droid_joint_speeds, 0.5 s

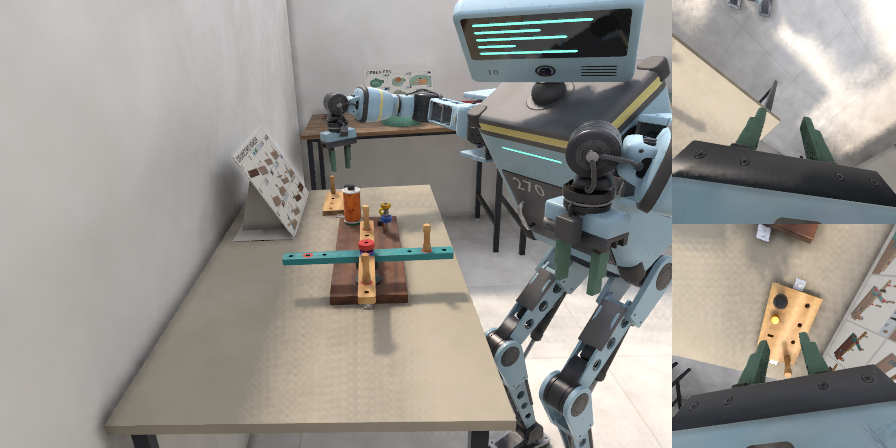R joints 123 103 -84 92 -89 98 -102, 319 -668 150, 0 2 -100, 100 1 0, 42. L joints 128 69 -77 122 102 -105 54, 414 332 211, 0 1 -100, 0 100 1, 48. Torso joints 345. Base. Camera 1037 789 617, -39 -84 -38, -89 45 -7

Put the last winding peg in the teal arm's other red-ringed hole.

[-0.27, -0.20, -0.28, -0.86, 0.13, -0.51, -0.67, 0.62, 0.00, 0.00, 0.00, 0.00, 0.00, 0.00, 0.00, 0.56, 0.000, 0.000, 0.000, 0.000]
